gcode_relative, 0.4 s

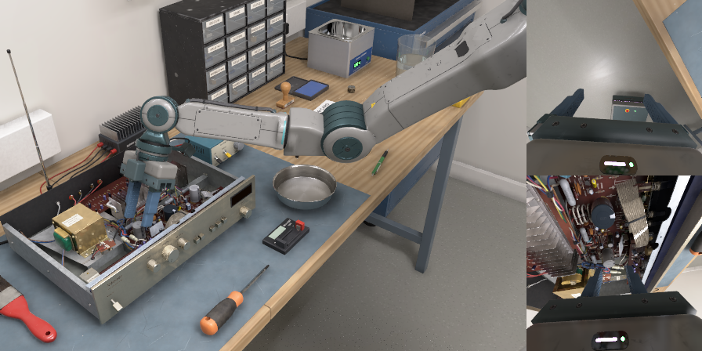R 798 -320 97, 30 38 -87, -68 73 8, 43. L 725 239 88, 0 0 -100, 0 -100 0, 110. Camera 655 524 768, -10 -81 -58, -99 13 -1

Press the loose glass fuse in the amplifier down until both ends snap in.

T1 G91 G1 X0.7 Y0.8 Z-3.0
T2 G91 G1 X0.0 Y0.1 Z0.0
